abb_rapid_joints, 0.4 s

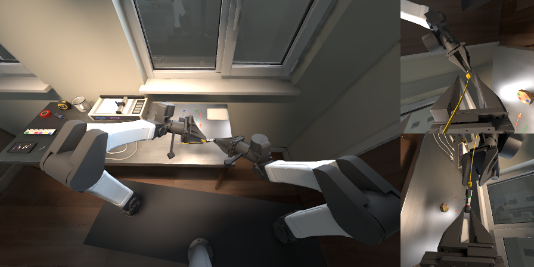R joints 27 3 152 -48 65 108, 361 -19 198, 57 78 -27, 49 -6 87, 12. L joints 17 3 130 -4 31 55, 341 45 220, 14 -94 -32, -4 32 -95, 35. Camera 26 10 716, 58 8 -81, 14 -99 0
T_ROB_R: MoveAbsJ [27.5,3.0,151.9,-47.8,64.5,108.3], vmax, fine, tool0;
T_ROB_R: g_MoveTo 12.4;
T_ROB_L: MoveAbsJ [16.6,3.3,129.6,-4.4,31.1,55.1], vmax, fine, tool0;
T_ROB_L: g_MoveTo 35.1;

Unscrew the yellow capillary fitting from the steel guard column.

T_ROB_R: MoveAbsJ [25.0,-0.9,136.9,-9.9,58.0,103.2], vmax, fine, tool0;
T_ROB_R: g_MoveTo 2.4;
T_ROB_L: MoveAbsJ [26.1,-4.7,119.0,20.1,52.1,7.8], vmax, fine, tool0;
T_ROB_L: g_MoveTo 34.7;
